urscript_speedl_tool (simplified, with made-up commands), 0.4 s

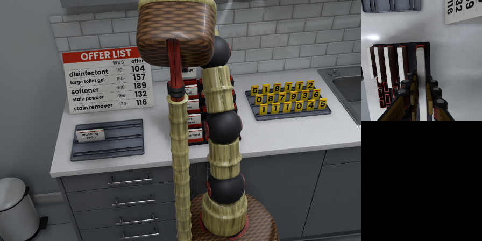R -23 857 1423, -1 100 0, -10 -1 99, 11. Base. Camera 1142, -2 63 78, 100 3 0

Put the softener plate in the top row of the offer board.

speedl(in_tool([0.002, 0.000, 0.008, 0.00, 0.00, 0.00]), a=5)
rq_move(254)
set_base([0.000, 0.000, 0.000])
